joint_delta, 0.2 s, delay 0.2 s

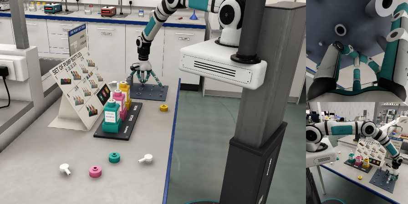R joints 19 79 58 0 43 34, 688 -211 19, 0 0 -100, 61 -79 0, 5, tips 0 -10 131, 107 -35 134, 6 8 132, -7 8 132, -107 -35 134. Torso joints 868. Base. Camera -357 1007 633, 56 -71 -42, -77 -63 4

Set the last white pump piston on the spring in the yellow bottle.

R500494508500498500496t500518484i493502506m488486484r512485484l510503507 B500500500
